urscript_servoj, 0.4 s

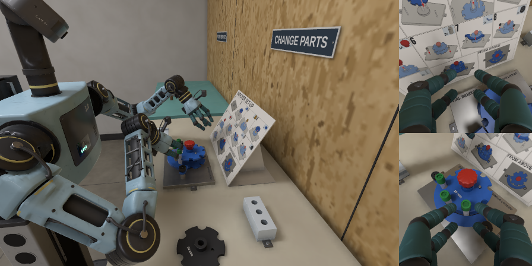R joints 46 13 -67 128 27 -89 131, 370 111 972, 46 51 -72, 74 -67 -1, 27, tips 18 -22 131, 19 22 131, -19 21 132, -19 -21 132. L joints 25 47 -7 123 -124 89 -79, 522 252 1016, 59 -25 -77, -39 -92 0, 27, tips 19 21 131, 19 -22 131, -19 -21 131, -19 22 131. Torso joints 680. Base. Camera 384 -578 1378, 11 89 -44, 99 -13 -1
servoj([0.8049, 0.2283, -1.1773, 2.2327, 0.4652, -1.5558, 2.2796]) # right
rq_move(193) # right
set_thumb([0.018, -0.022, 0.131]) # right
set_index([0.019, 0.022, 0.131]) # right
set_middle([-0.019, 0.021, 0.132]) # right
set_ring([-0.019, -0.021, 0.132]) # right
servoj([0.4359, 0.8182, -0.1302, 2.1477, -2.1710, 1.5502, -1.3796]) # left
rq_move(194) # left
set_thumb([0.019, 0.021, 0.131]) # left
set_index([0.019, -0.022, 0.131]) # left
set_middle([-0.019, -0.021, 0.131]) # left
set_ring([-0.019, 0.022, 0.131]) # left
set_torso([0.680])
set_base([0.000, 0.000, 0.0000])

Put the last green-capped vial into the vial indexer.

servoj([0.8935, 0.2084, -1.0177, 2.4433, 0.6481, -1.8231, 2.3533]) # right
rq_move(192) # right
set_middle([-0.019, 0.021, 0.131]) # right
servoj([0.4350, 0.8183, -0.1301, 2.1471, -2.1713, 1.5494, -1.3802]) # left
set_ring([-0.019, 0.021, 0.131]) # left
set_base([0.000, 0.000, 0.0001])
